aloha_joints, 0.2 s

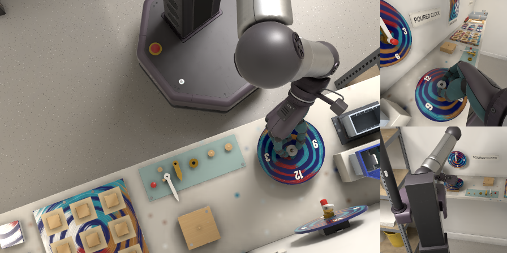R joints 37 69 30 120 46 -72 30, 477 -162 70, 57 -7 -82, -13 -99 0, 10, tips 15 30 124, 15 66 125, 6 44 67, -10 41 60, -21 41 54. Torso joints 859. Base. Camera 411 -420 1320, -10 8 -99, 61 79 1
[0.647, 1.211, 0.532, 2.087, 0.805, -1.265, 0.516, 0.10, 0.015, 0.030, 0.124, 0.015, 0.066, 0.125, 0.006, 0.044, 0.067, -0.010, 0.041, 0.060, -0.021, 0.041, 0.054, 0.859, 0.000, 0.000, 0.000]

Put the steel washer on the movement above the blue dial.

[0.645, 1.219, 0.529, 2.079, 0.802, -1.264, 0.517, 0.00, 0.014, 0.034, 0.123, 0.016, 0.061, 0.124, 0.006, 0.044, 0.067, -0.010, 0.041, 0.060, -0.021, 0.041, 0.054, 0.859, 0.000, 0.000, 0.000]
